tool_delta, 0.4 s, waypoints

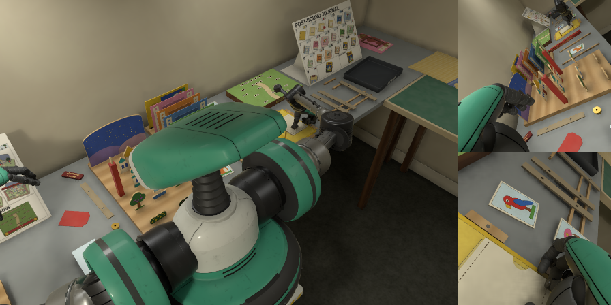R 295 991 1216, -7 100 -6, 76 9 64, 25, tips 16 19 107, 16 74 107, 6 43 75, -10 40 66, -21 39 60. L -540 731 612, 15 96 22, -56 27 -78, 96, tips 15 12 123, 21 -106 124, 4 -106 125, -13 -107 122, -28 -104 102. Base. Camera 992, 0 68 73, 100 0 0

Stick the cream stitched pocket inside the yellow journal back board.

R500495502500500500501t500500500i499500500m500500499r500500500l500500500 L500500500 B500500500
